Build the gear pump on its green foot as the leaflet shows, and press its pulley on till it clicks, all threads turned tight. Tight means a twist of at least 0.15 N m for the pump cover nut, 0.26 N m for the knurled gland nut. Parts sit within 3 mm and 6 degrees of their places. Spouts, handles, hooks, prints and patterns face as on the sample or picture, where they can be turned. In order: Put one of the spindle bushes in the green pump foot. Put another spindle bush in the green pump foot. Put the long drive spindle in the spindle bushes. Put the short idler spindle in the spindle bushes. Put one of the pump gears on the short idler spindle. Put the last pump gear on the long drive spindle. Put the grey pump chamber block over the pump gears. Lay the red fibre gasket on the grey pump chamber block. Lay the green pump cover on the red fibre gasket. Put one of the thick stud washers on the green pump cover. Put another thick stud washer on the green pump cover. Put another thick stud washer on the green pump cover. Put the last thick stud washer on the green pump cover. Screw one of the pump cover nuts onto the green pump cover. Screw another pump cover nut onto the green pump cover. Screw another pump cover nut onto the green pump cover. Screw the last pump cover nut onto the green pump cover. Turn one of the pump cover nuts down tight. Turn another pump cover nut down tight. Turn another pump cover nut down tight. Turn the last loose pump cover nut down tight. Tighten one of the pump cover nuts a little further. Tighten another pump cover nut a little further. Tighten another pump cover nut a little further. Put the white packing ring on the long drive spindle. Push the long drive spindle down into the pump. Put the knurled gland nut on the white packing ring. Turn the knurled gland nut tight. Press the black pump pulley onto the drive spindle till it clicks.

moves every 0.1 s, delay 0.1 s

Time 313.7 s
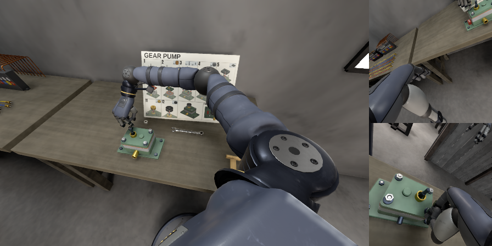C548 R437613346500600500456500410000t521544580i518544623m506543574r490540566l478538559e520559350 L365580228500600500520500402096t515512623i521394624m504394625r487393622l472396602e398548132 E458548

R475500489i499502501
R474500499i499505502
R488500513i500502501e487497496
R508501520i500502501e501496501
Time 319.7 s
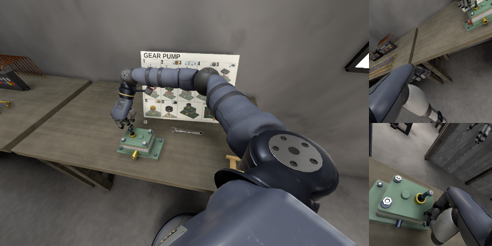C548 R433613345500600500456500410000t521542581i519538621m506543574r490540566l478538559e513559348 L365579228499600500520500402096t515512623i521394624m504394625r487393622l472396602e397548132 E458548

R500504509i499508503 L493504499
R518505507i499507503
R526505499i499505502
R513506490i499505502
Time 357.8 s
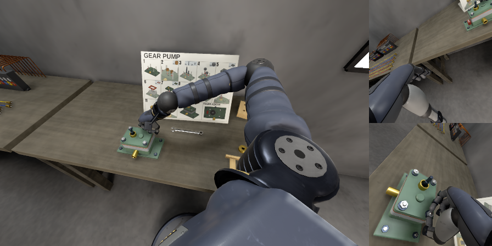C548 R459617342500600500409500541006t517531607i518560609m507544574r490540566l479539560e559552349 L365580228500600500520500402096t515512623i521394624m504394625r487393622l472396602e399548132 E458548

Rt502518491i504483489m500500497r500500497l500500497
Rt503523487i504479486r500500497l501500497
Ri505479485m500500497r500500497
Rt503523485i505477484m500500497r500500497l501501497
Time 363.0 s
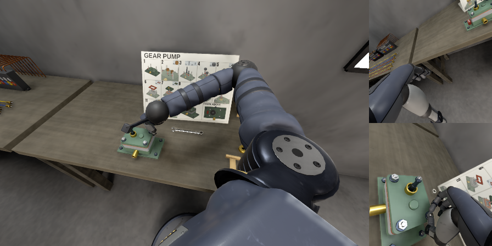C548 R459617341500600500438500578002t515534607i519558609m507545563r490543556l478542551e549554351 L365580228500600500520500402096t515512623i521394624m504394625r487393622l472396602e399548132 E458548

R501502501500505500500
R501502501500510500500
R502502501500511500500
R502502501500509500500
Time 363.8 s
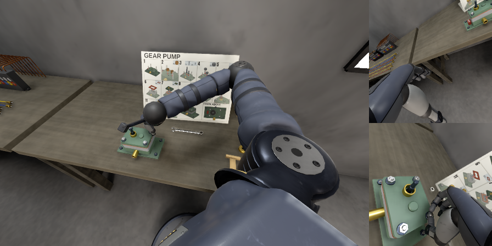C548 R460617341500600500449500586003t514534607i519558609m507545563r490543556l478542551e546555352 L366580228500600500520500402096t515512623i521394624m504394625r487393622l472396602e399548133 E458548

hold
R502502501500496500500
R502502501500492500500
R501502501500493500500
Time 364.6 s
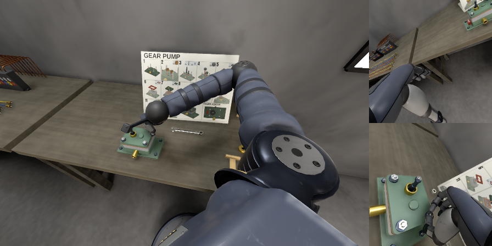C548 R459617341500600500446500584003t519533607i519558609m507545563r490543556l478542551e547554352 L366580228500600500520500402096t515512623i521394624m504394625r487393622l472396602e399548133 E458548

R502502501500507500500
R502502501500505500500
hold
hold
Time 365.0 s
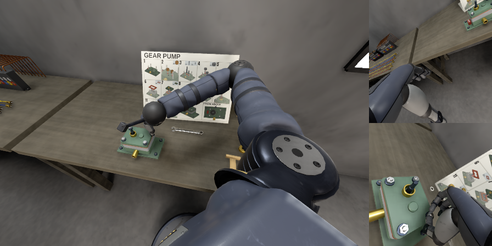C548 R460617341500600500451500587003t518533607i519558609m507545563r490543556l478542551e545554352 L366580228500600500520500402096t515512623i521394624m504394625r487393622l472396602e399548133 E458548

hold
Li499500500m500507500r500502500
Li497500500m500533494r500520501l501508504
Li495500500m501555473r501551487l503537506
Lm502549457r502561457l507561486
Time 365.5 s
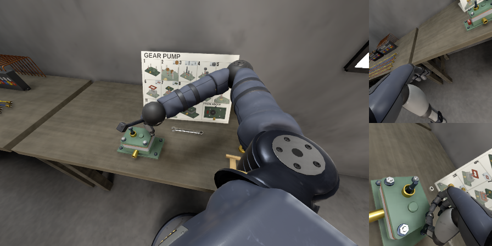C548 R460617341500600500451500587003t518533607i519558609m507545563r490543556l478542551e545554352 L366580228500600500520500402085t515512623i518395624m504431616r488420621l473410608e399548133 E458548

Li497500500m502526462r502540448l506552460
Lr502513464l504525456
Lm500502493r501501488
Lm500500495r500500498l500499490
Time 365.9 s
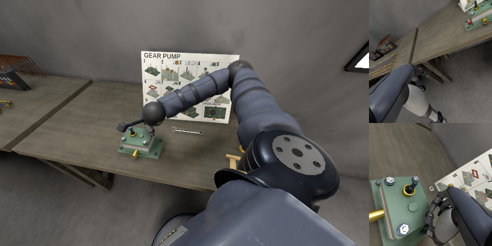C548 R460617341500600500451500587003t518533607i519558609m507545563r490543556l478542551e545554352 L366580228500600500520500402072t515512623i515395624m506456579r490460570l479462566e399548133 E458548

Rt505519489i503482488 L501500502t500496501i500508501m500500496r500500496l500499495
Rt502507497i501493497 L505501508500497500500t500488501i500516500
R502501501t500499500i500501500 L510502517500494500500t500487501i500515497
Rt500498500i499502500 L517505528500492500500t500488498i500514488
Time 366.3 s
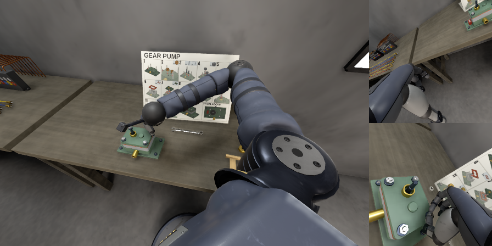C548 R460617341500600500452500588003t519533607i519558609m507545563r490543556l478542551e545554352 L367580230500600500523500403057t515504624i515408625m506457575r490460566l479461559e397548134 E458548

R501501501500501500500t499496501i499504500 L522508536500492500500t500490493i501512484
R501500501t500495502i500505500 L525510541500493500500t500488485i501510488
R500498500t499496499i499505499m500499505r500498504l500498504 L525511542500494500500t500490485i501509494
R499493500t499500498i499502499m500498507r500499503l500499503 L526511543500494500500t501489490i501509499
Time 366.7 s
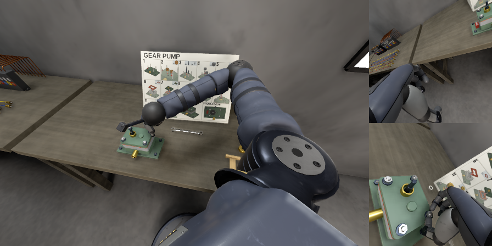C548 R460617341500600500453500588010t518529608i518563609m507545563r490543556l478542551e545554352 L376584245500600500534500406032t516488614i516424608m506457575r490460566l479461559e386551146 E458548

R500488500500499500500m500499507r500498506l501498506 L526511543500494500500t501489496i501508500
R506481503500495500500m499500506r500499504l501500503 L526512543500494500500t501490498e473509552
R514475506500490500500t500501500r500500504l500500503 L527512542500494500500t501491499i501505500
R526473510499488500500r500500502l500500502 L528511542500494500500t500499498i501506497m500500499r500499499
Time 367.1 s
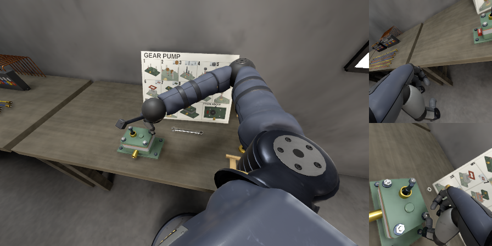C548 R463609343501600500446500584009t517529606i517564608m506543573r490541563l478540557e552551351 L389590266500600500543500410014t517474606i517434608m506457575r490460566l479461559e375556168 E458548

R535473514499487500500r500500502 L529512542500494500500t500504500i500502500m500499500r500499500
R540475516500487500500m500500501r500500502 L529511542501493500500t500500501m500499500
R541476516500487500500r500500502l501500501 L529512541501493500500r500500501e497509563
R541477515500486500500r500499501 L528511541500493500500t501496500e502506564
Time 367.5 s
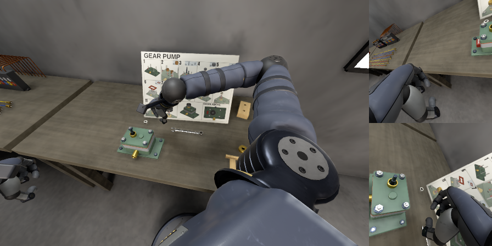C548 R476600348501600500433500574009t518530606i517565608m506543574r490541565l478540558e576548342 L400595282501600500551500414014t517474607i518436608m506456574r490459566l479461559e371561195 E458548

R540476514500485500500 L528510541500494501500t501495498i501505498m500500499r500500499e507506563
R541477513500485500500l500499501 L528509542500494501500t501488495i502512494m500500497r500500497l501499498e511507560
R541477513500485500500 L528508542500494500500t500499500i500499500m500500501r499500500l501500500e516505558
R542478513500486500500 L528508542500494500500m500500502r500500501l500500501
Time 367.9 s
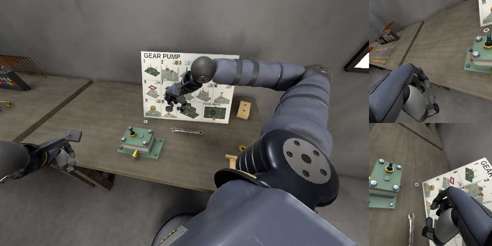C548 R494589354500600500418500558009t518530606i517565608m506543574r490540566l479539559e596551328 L412599300500600500559500419001t518465604i519443605m506456572r490459564l479461558e376563222 E458548

R541478513500486500500 L527508542501494500500m500500502
R536481511500486499500 L527510542501494500500
R530485509500487499500 L527513541500494500500
R519492506499490499500 L524517537500493500500e529505538
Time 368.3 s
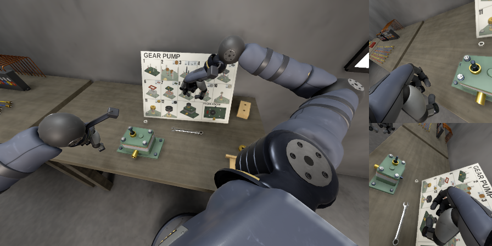C548 R512580359500600500408500538009t518530606i517565608m506543574r490540566l479539560e604553318 L425603321500600499567499425009t518470606i518436608m506456574r490459566l479461560e387566243 E458548

R508496503500493500500 L519520530501493500500
R502499500500496500500e499502500 L511521518501495500500
Re499503501 L505519507501496500500
L501511502
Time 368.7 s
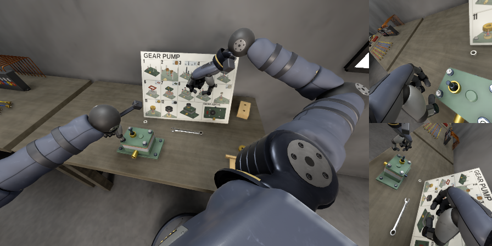C548 R515579360500600500405500532009t518530606i517565608m506543574r490540566l479539560e604554317 L431612330500600500573500432009t518470606i518436608m506456574r490459566l479461560e395569252 E458548

L500503500
R500500500 L500500499500500500500
hold
L500500500
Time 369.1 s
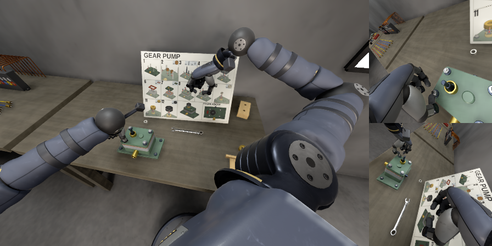C548 R515579360500600500405500532009t518530606i517565608m506543574r490540566l479539560e604554318 L431613330500600500573500432009t518470606i518436608m506456574r490459566l479461560e396570252 E458548

L499502500
L499505499
L500508499
R500500500 L500508499
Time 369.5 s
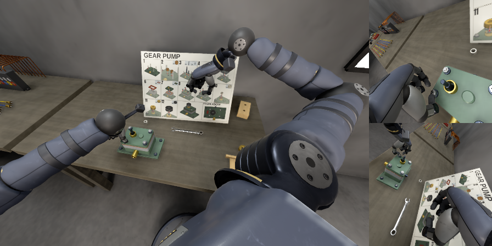C548 R515579360500600500405500532009t518530606i517565608m506543574r490540566l479539560e604554318 L431616330500600500573500432009t518470606i518436608m506456574r490459566l479461560e396571252 E458548

L500506499
L500504500
L500502500
hold
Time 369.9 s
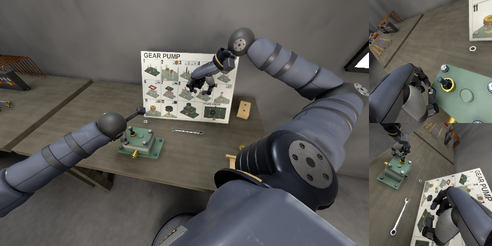C548 R515579360500600500405500532009t518530606i517565608m506543574r490540566l479539560e604554318 L431617330500600500573500432009t518470606i518436608m506456574r490459566l479461560e396572251 E458548

hold
Lt500495500i500505500
hold
Li501505500
Lt500503500i501505500
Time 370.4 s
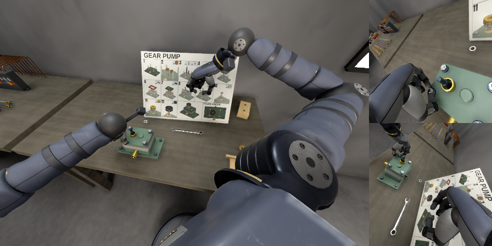C548 R515579360500600500405500532009t518530606i517565608m506543574r490540566l479539560e604554318 L431617329500600500573500432004t518467607i518440608m506456574r490459566l479461560e396572251 E458548

Li501505500
Lt500497498i500504498
Lt501486493i502511492m500500497r500500498l500500498
Lt503478488i504518486r500500497l501500497
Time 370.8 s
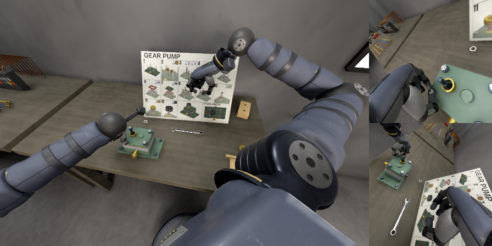C548 R515579360500600500405500532009t518530606i517565608m506543574r490540566l479539560e604554318 L431617330500600500573500432003t517467606i518443608m506456573r490459565l478461558e396572251 E458548

Lt503477486i505520484m500500497
Lt503476485i505523483m500500497r500500497l501499497
Lm500500497r500500497
Lt503476484m500500497l500500498
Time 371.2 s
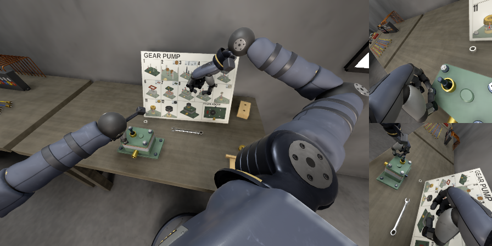C548 R515579360500600500405500532009t518530606i517565608m506543574r490540566l479539560e604554318 L431617330500600500573500432002t518466607i519443609m506456569r490460561l479460555e396572251 E458548

L500501500500501501500i505523482m500500497r500500497l500500498
L500501500500502501500
L500501500500504500500m500500497r500499497l500499498
L500501500499507500500
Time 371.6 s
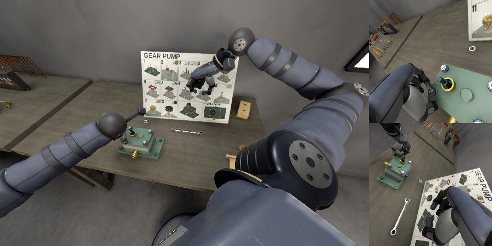C548 R515579360500600500405500532009t518530606i517565608m506543574r490540566l479539560e604554318 L431617330500600500570500429002t518466607i519442609m506456565r491459558l479460553e395572251 E458548

L500501500499512500500m500500497l500499498
L500501500500516500500m500499498r499499499
L500501500500517500500e489495489
L500501500500516500500
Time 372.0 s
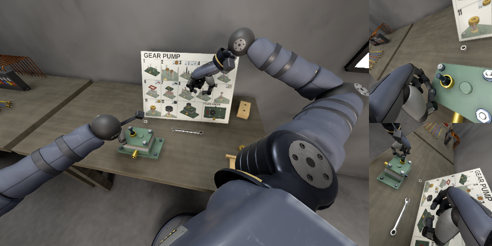C548 R515579360500600500405500532009t518530606i517565608m506543574r490540566l479539560e604554318 L431617330499600500555500416002t518466607i519442609m506455563r490458557l478459551e392571247 E458548

L500501500500510500500r500499499l500499500
hold
hold
L500501500500507500500
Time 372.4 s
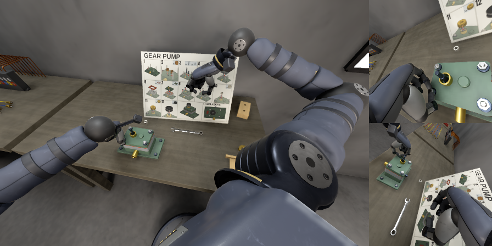C548 R515579360500600500405500532009t518530606i517565608m506543574r490540566l479539560e604554318 L431617330499600500547500412002t518466607i519442609m506455563r490457556l478458551e390570246 E458548

L500501500500515500500
L500501501500521500500
L500501501500525500500
L500501501500527500500
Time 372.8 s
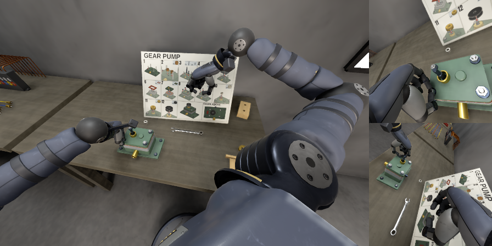C548 R515579360500600500405500532009t518530606i517565608m506543574r490540566l479539560e604554318 L431617330499600500515500401002t518466607i519442609m506455563r490457556l478458551e387570242 E458548

L500501501500527499500e491494489
L500501501500523499500
L500501501500518500500
L500501501501510500500
